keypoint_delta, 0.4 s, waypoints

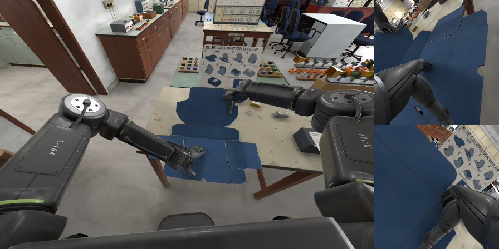R 238 494 553, 0 100 -2, 4 2 100, 48, tips 13 -31 89, 16 28 87, 4 30 85, -8 29 82, -17 31 76. L 33 589 250, -4 100 -3, -71 -5 -70, 81, tips 12 31 89, 17 -110 90, 3 -112 90, -10 -111 88, -26 -106 69. Base. Head -4 50. Camera 591, 0 77 64, 100 0 0

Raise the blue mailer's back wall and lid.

R501487486501500506498499498t500500500i500498497m500501500r500500499l502500500 L501506502496496493496503493t500500500i501500500m502510507r499500499l500500500 B500500500
